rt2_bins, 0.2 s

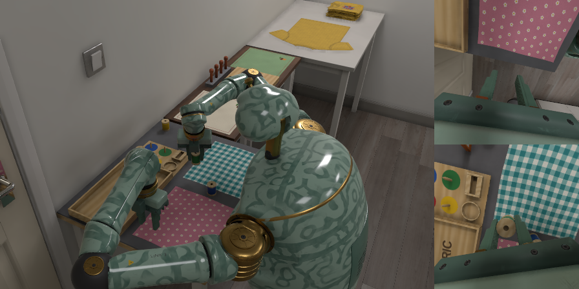R 486 -175 92, 10 -21 -97, -90 -44 0, 30. L 433 181 132, -1 1 -100, -100 1 1, 36. Base. Camera -88 808 1004, 36 -71 -60, -89 -45 1

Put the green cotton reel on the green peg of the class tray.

0 168 115 128 127 127 171 255 128 128 128 128 128 128 173 128 128 128
